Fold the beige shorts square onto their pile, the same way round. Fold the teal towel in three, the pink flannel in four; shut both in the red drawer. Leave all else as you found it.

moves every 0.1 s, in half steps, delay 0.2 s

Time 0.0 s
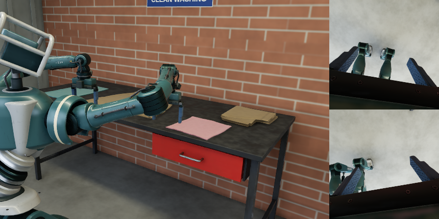C516 R504596555500600500594500466110e491554482 L403593604500600500594500467110e328549609

hold
R505490509502504498500
R515474524507512495500
R524460537511520491500
R529452543513524491500
R531448546515524490500
R535444550517526488500
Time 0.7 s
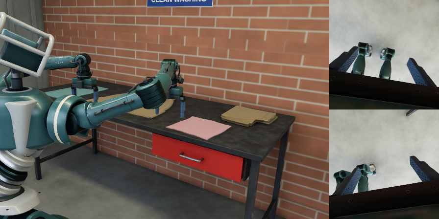C516 R508589561505600506590498456110e489549485 L403593604500600500594500467110e328549609

R535442552517528488500
R535442550515528488500
R535444548515526488500
R533446546515524490500
R530452541515522492500
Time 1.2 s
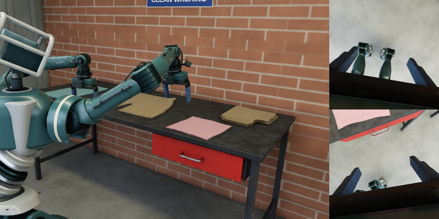C516 R517573574519597517575497434110e485537494 L403593604500600500594500467110e328549609

R526458537513520491500
R517472526509514493500
R507488511
hold
hold
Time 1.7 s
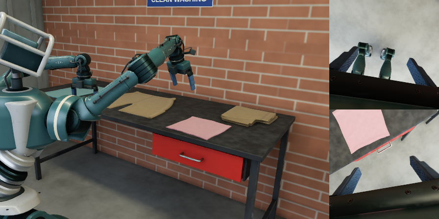C516 R524563583529593523563500422110e481531503 L403593604500600500594500467110e328549609

hold
B502501499
B508502498
B516505496
R502502502 B524507493
B531509491
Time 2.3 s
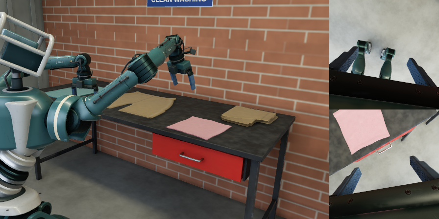C516 R524562584529593524563500422110e481531504 L403593605500600500594500466110e328549610

B538511489
B544513487
B549515485
B554516484
B559517483
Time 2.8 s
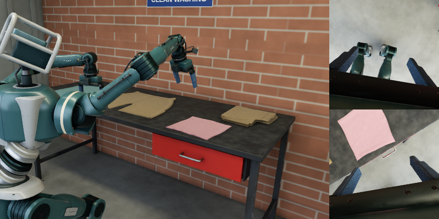C516 R528563597530593523560500420110e482531519 L408593623500600500593500463110e333549630

B563518482
B565519481
B566519480
B567519480
B567519480
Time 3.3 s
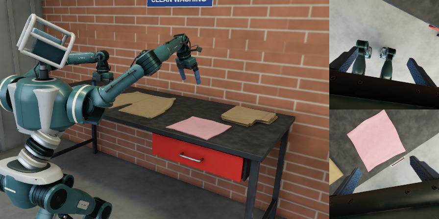C516 R536563620531593520554500416110e484531545 L418593653500600500590500457110e343549666

B567519480
B564518481
B561518482
B557517484
B552516485
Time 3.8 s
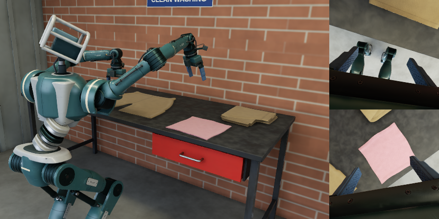C516 R546563642533593518548500412110e490531574 L430593684500600500587500451110e359549705

B547514486
B542512487
B535510489
B528508492
B521506494
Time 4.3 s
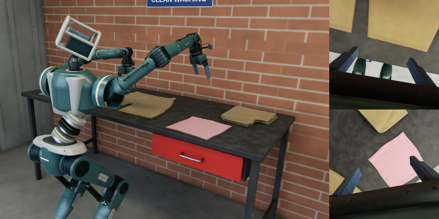C516 R556563663534593516542500409110e495531595 L444593712500600500584500445110e372549734

B513504496
B505502498
hold
hold
hold
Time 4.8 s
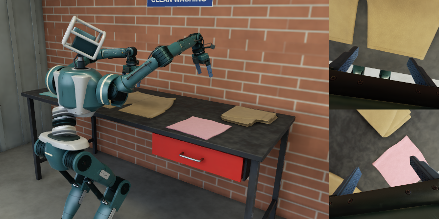C516 R560563669534593515541500409110e498531603 L448593720500600500582500443110e377549744

hold
R500496500 L500496500
R500486500e500486500 L500486500e500486500
R500470500e500468500 L500470500e500468500
R500454500e500458500 L500456500e500458500
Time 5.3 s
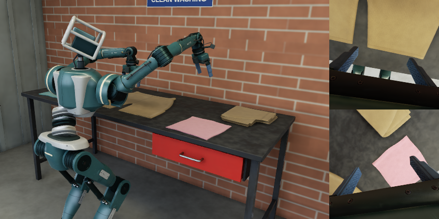C516 R560562669534593515541500409110e497531603 L448593720500600500582500443110e377549744

R500448500e498454504 L500448500e500454498
R500452500e498456502 L500452500e500456498
R500456500e500458500 L500456500e500458500
R500458500e500458500 L500460500e500460500
R500464500e500460498 L500464500e500460500
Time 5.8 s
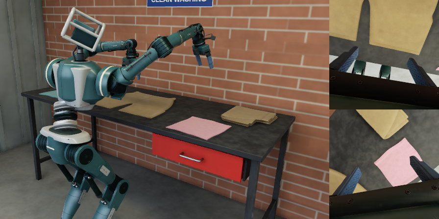C516 R560549669534593515541500409110e497520603 L448580720500600500582500443110e377538744

R500474500e503464494 L500474500e500466502
R500490500
hold
L500500500
hold
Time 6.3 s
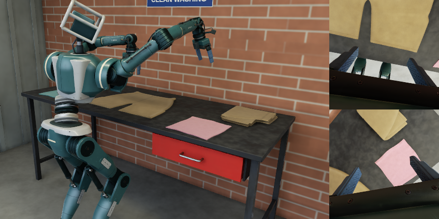C516 R560543669534593515541500409110e497511603 L448574720500600500582500443110e377529744

hold
hold
B502504504
B507511510
B512518516
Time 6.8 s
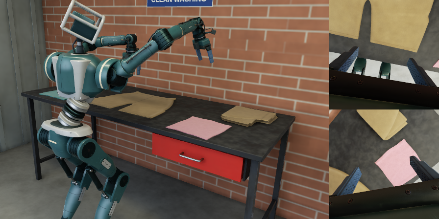C516 R560543669534593515541500409110e497511603 L448573720500600500582500443110e377529744

B516524521
B519528525
B521532528
B522533529
B522534530
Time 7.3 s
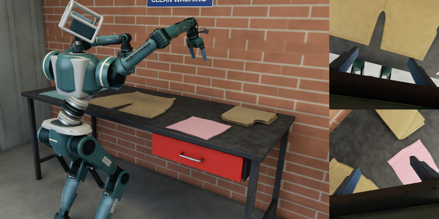C516 R552543695533593518547500412110e495511621 L436573738500600500586500450110e365529755

B521532529
B519529526
B516524521
B513519517
B509513512
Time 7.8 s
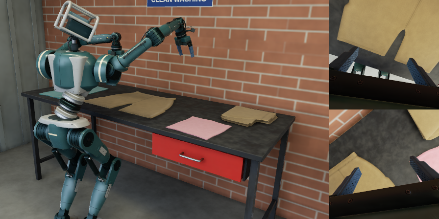C516 R536543732531593521556500417110e487511653 L417573762500600500591500459110e344529771

hold
hold
hold
hold
hold
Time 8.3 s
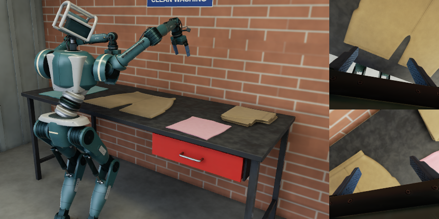C516 R532543741530593522559500419110e484511664 L411573768500600500592500462110e336529776

hold
hold
L476518499500502500490
L450540499500506500476
L434552499500508500500
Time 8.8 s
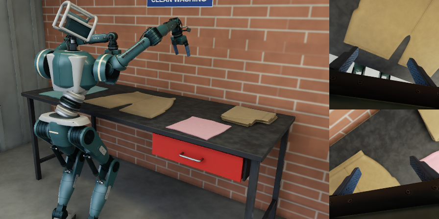C516 R532543741530593522559500419110e484511663 L411574768500600500592500462109e337529776

L426556498500510500475
L420560497500510500500
L416564499500510500478
L414566499498510500500e419532503
L414566497498510502488
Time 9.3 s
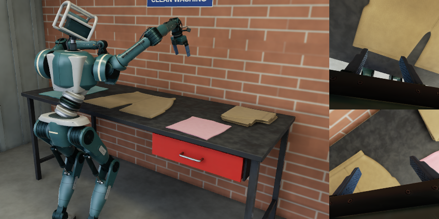C516 R531543741530593522559500419110e484511663 L393587768500600500589500455071e319536782

L418562497500510502500
L424558498500510500500
L434552499500508500500
L446542498500506502500
L468524498
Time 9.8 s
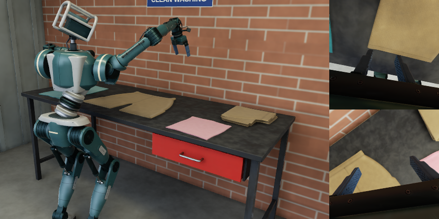C516 R531543741530593522559500419110e484511663 L370605767500600500584500446050e296546781

hold
L500500500500500500500
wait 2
R500500498
R503502492
R506506485
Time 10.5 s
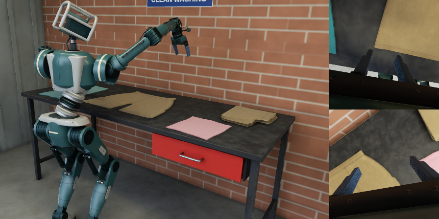C516 R531543741530593522559500419110e484511663 L363611767500600500583500444050e288550779

R509508475500498502500
R510512467498498504500e503506476
R512516461498498504500e503506472
R511520457500496504500e506512464
R511528451499496506500e509520459
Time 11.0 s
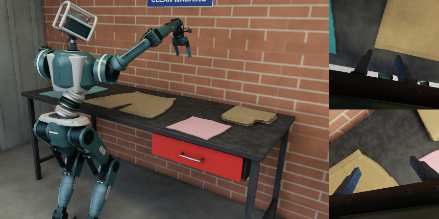C516 R533545736529593522559500420110e485513659 L363611767500600500583500444050e288550779

R510534449499496508500e509524457 L500500500
R508542449501496510500e511530455
R505550450502498514500e513540453
R505560454506502519500e517552456
R502570464510508521500e519562458
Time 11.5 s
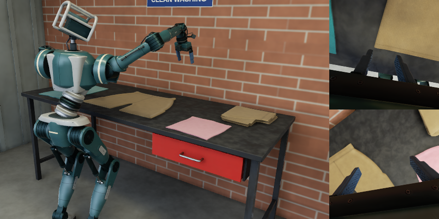C516 R536553723522595523562504422110e487519647 L363611767500600500583500444050e288550779

R496578477513512526500e518574462
R487584494517514530500e521584472
R476588514516514534500e522594484
R462588534516510534500e522596500
R446584554514506536500e521598514
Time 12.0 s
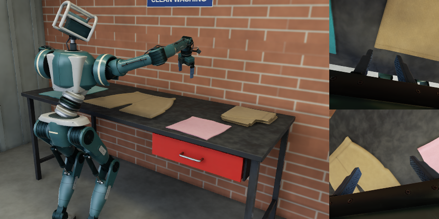C516 R535573715503594533553527419110e492538636 L363611767500600500583500444050e288550779

R429574577512500534500e519598532
R411562595512494534500e517594550
R395546611511490531500e513582568
R386526620511484525500e509574585
R392518625510480515500e503560599
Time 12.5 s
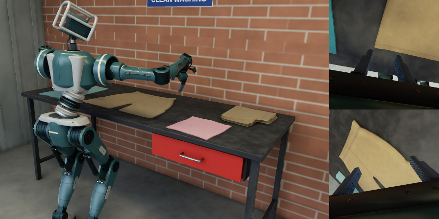C516 R521593729477586545538550422110e498564643 L363611767500600500583500444050e288550779

R413518631512480499500e498542608
R443518637516482482500e492528614
R466518641518482466500e481520615
R476510644519482454500e475504618
R472496642520480448500e469488613
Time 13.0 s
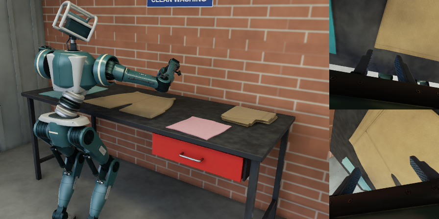C516 R493600768460578548546562437110e498579671 L363611767500600500583500444050e288550779

R465482637520478446500e464474609
R450468627516478447500e456462604
R424462608509482453500e451454597
R405468576502490466500e453450581
R400482545494498481500e459446560
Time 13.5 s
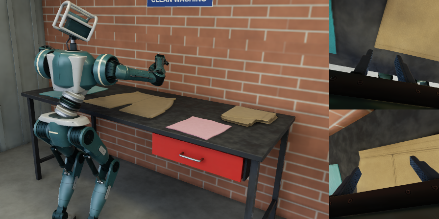C516 R483598806487582555582540459110e489574703 L363611767500600500583500444050e288550779

R409492522489504489500e463448548
R421496509489508489500e465452540
R431498503489508489500e464452534
R444498500491508489500e467456529
R456498499493510487500e467460525
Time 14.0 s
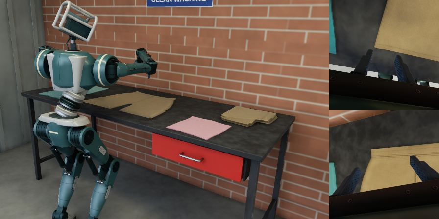C516 R457593818504587550589520459110e477560720 L363611767500600500583500444050e288550779

R466496496495510487500e470458521
R476496495495510487500e472462515
R482494496497510490500e474468513
R486494498499508490500e477474512
R492496497499506492500e483478506
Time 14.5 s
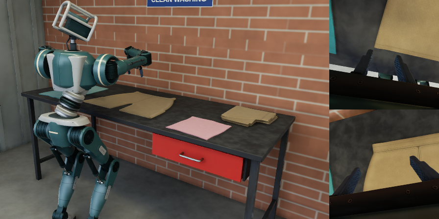C516 R446592818519588543586507450110e468548726 L363611767500600500583500444050e288550779

R494496497499506494500e488484503
R496498498500504496500
R498498500500502496500
hold
hold
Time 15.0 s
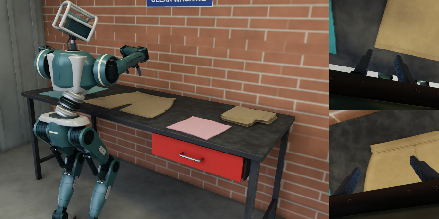C516 R443591817527587542583501444110e464543728 L363611767500600500583500444050e288550779

hold
R499522510500500502487 L500510500
R498546520500500502470 L502520498
R497560526 L504526498
R497564528500500500466 L502530498
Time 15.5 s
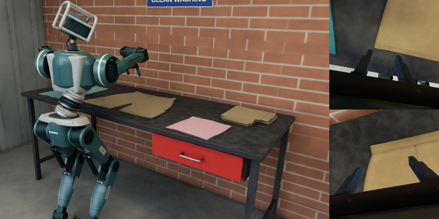C516 R443594818528587541583500444100e463544729 L363612767500600500583500444050e288550779

R499568530e472536519 L502532498
R498572532502500500472e468536521 L502532498
R498570532 L504530498e510508503
R497566530 L504530498
R497558528 L502526498
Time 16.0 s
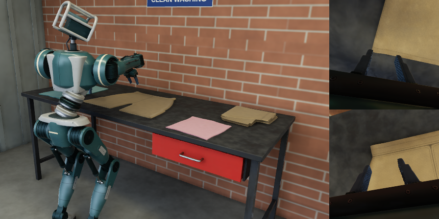C516 R443612827528587541583500444055e456554734 L364621767500600500583500444050e290554780

R498548522 L500522498
R499528512 L500512498
hold
L500500500
hold
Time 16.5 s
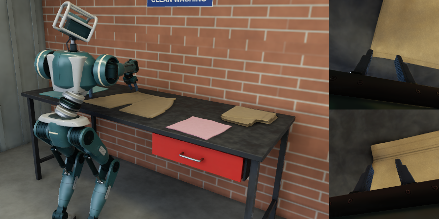C516 R442625832528587541583501444050e447565738 L364626766500600500583500444050e291557781

L500502500
R500504502 L500504500
R500510502 L500508500
R500516502 L500514500
R502520502 L500518498
R502524502 L500522498
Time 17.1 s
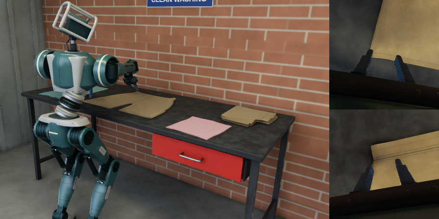C516 R442626833528587542583501444050e446565738 L364627766500600500583500444050e291557781

R502524502 L500522500
R500522502 L498522498
R502520502 L498520498
R502516502 L500514500
R502510502 L500510500
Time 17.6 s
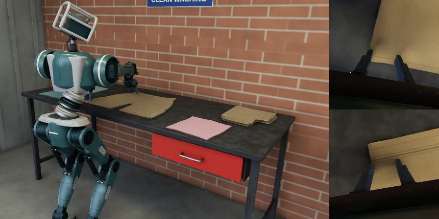C516 R443632833528587542583501444050e444569738 L364633766500600500583500444050e292560781

R500510500 L500506500
hold
hold
R500508500 L500504502
L500506502
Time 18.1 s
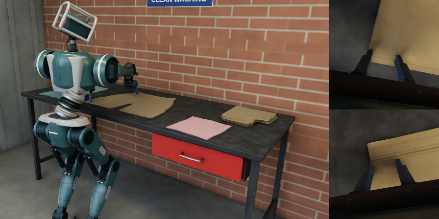C516 R443633834528586542583501444050e443570739 L364635766500600500583500444050e292562781

hold
hold
R502508498498500500494 L502504500500500500494
R504508498498500500490 L504504498500500500490
R504508496 L504504496
R506508497500500502494 L504504498500500500494
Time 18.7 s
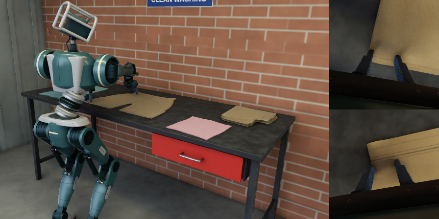C516 R443633833528586541583500444041e443570739 L364635766500600500583500444042e292562781

R506508497 L504504496
R506508497500500500496 L504504496500500502496
R507508495 L504504496
R506508497498500500495 L504504496500500500495
R508508497 L504504496
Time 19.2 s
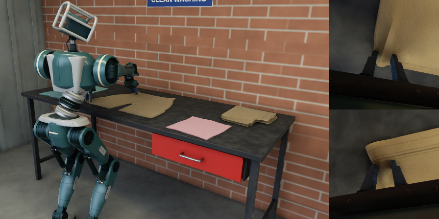C516 R444633833528586542583501444030e445570738 L365635765500600500583500444030e294562782

R506508497500500500495 L504504496498500500495
R509508495 L504504496
R507508495498500502495 L504504496500500502495
R508508497 L504504496
R506508497500500500495e504496500 L504504496500500500495
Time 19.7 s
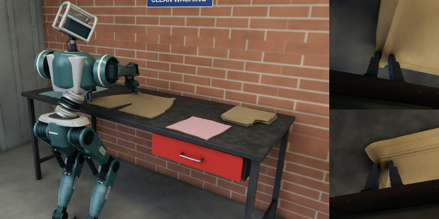C516 R445633832528586542583500444017e447570737 L367635764500600500583500444016e295562782

R509508495 L504504496
R508508497498502500494 L504504496498500500494
R508508497498502500494 L504504496498500500494
R506508497 L502504496500500500495
L502504496500500502495
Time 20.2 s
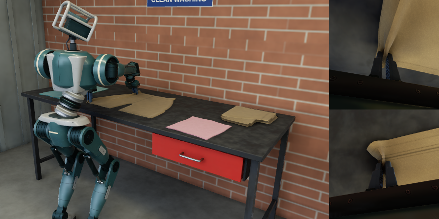C516 R447633831528587542583501444008e448569737 L368635763500600500583500444009e296562782

hold
hold
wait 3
R506502497 L500488498
R506496497 L502470496
R506490499 L506458497
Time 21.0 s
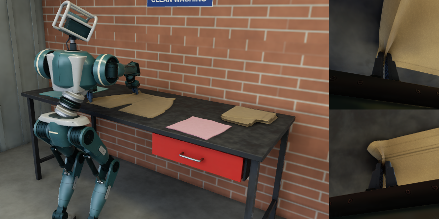C516 R447633831527586542583501444008e449569737 L368635763500600500583500444006e298562783

R504486498 L508452497
R502482498 L508448497
R504480498 L511446495500500500490
R504480496 L515444494
R504478496 L517442492e520462500
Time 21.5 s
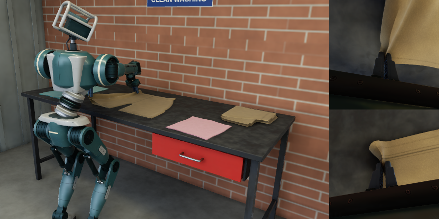C516 R448630830528587541583500444008e451567736 L370625762500600500583500444004e298557783

R504478496 L519440490
R504478496 L523440488
R504478496 L528442487
R505478494 L532442483
R507480495 L532444483
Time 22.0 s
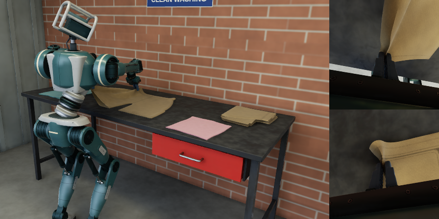C516 R449624829528587541583500444008e454563735 L375608760500600500583500444004e303547783

R507480495 L532446483
R507480495 L534450482
R507480495 L536454480
R507482495 L536458480
R507484493e511482495 L536460480e539470490
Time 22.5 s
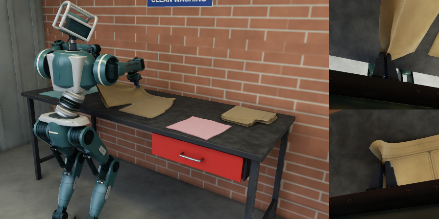C516 R450618828528587542583500444008e457560734 L384592755500600500583500444004e314539782

R507484493 L534464480e540470488
R507484495 L534468480
R507488495 L532472481
R507490495 L528476485
L517486490
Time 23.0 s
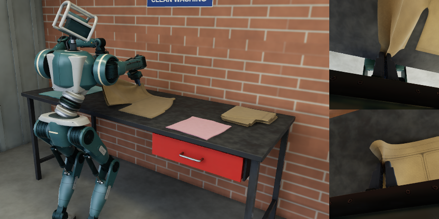C516 R452614826528587542583500444008e460556732 L394582749500600500583500444004e325532780

R500498500
hold
hold
hold
hold
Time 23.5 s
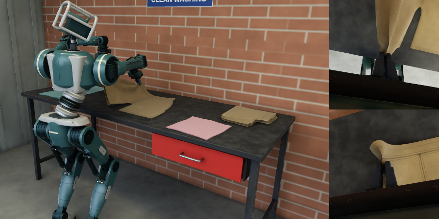C516 R453612825528587541583500444008e461556732 L398579747500600500583500444004e329530778

hold
hold
hold
hold
hold
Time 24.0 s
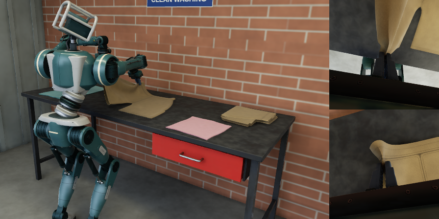C516 R453612825528587541583500444008e461556732 L398579747500600500583500444004e329530778

hold
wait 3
B500499500
B499496500
B498492500
B497487500
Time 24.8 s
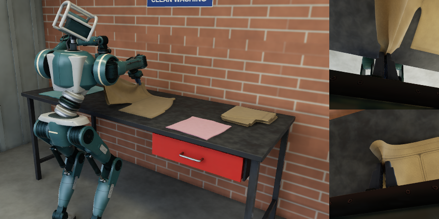C516 R453612825528587541583500444008e461556732 L398579747500600500583500444004e329530778

B496482500
B495477500
B494473500
B494470500
B493468500
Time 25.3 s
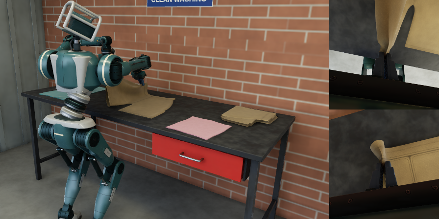C516 R461612820528587541583500444008e468556727 L406579741500600500583500444004e336530774

B493466500
B492465500
B492464500
B492463500
B492464500
